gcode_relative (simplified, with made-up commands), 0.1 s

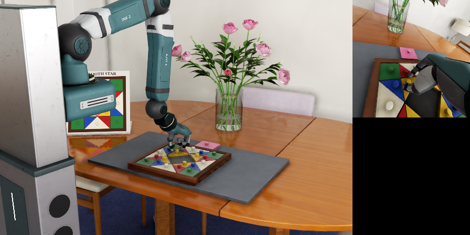R 514 21 751, 13 31 -94, 90 -43 -2, 12, tips 15 27 125, 15 65 126, 7 44 72. Base. Camera -628 -1034 1338, 70 65 -29, 68 -73 -1

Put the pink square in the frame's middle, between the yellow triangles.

G91 G1 X11.2 Y-0.6 Z8.5 A-2.3 B0.1 C2.9 S11.6
